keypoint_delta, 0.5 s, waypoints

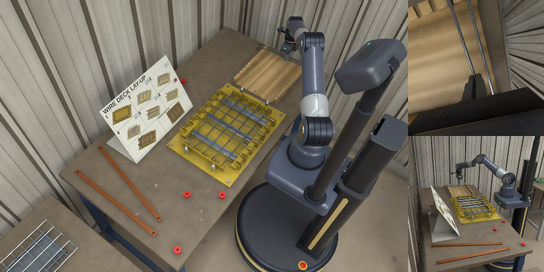R 450 1328 1466, 0 100 0, 60 0 80, 5. Base. Camera 2220, 0 81 58, 100 0 0

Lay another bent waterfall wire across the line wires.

R468431466502500506496500498 B500500500
